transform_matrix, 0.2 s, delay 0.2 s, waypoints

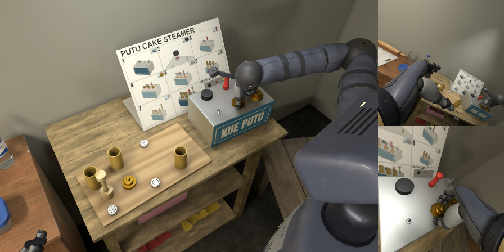R 437 -404 139, 1 0 -100, 36 -93 0, 38, tips 15 20 124, 24 73 125, 6 72 125, -10 42 56, -22 41 51. L 349 292 401, 22 -92 -32, -97 -18 -16, 96, tips 15 12 123, 21 -106 124, 4 -106 125, -13 -107 122, -28 -104 102. Camera 133 315 859, 38 -54 -75, -80 -59 2
right matrix: 0.932 0.361 0.005 0.437 0.361 -0.932 0.005 -0.404 0.006 -0.002 -1.000 0.139; gripper: 0.038; thumb: 0.015 0.020 0.124; index: 0.024 0.073 0.125; middle: 0.006 0.072 0.125; ring: -0.010 0.042 0.056; little: -0.022 0.041 0.051
left matrix: -0.084 -0.971 0.224 0.349 -0.346 -0.183 -0.920 0.292 0.934 -0.155 -0.321 0.401; gripper: 0.096; thumb: 0.015 0.012 0.123; index: 0.021 -0.106 0.124; middle: 0.004 -0.106 0.125; ring: -0.013 -0.107 0.122; little: -0.028 -0.104 0.102

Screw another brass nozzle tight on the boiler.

right matrix: 0.998 -0.066 -0.002 0.437 -0.066 -0.998 0.001 -0.404 -0.002 0.000 -1.000 0.139; gripper: 0.023; thumb: 0.017 0.037 0.121; index: 0.023 0.064 0.123; middle: 0.006 0.064 0.123; little: -0.021 0.040 0.052
left matrix: -0.084 -0.971 0.224 0.349 -0.346 -0.182 -0.920 0.292 0.934 -0.155 -0.321 0.400
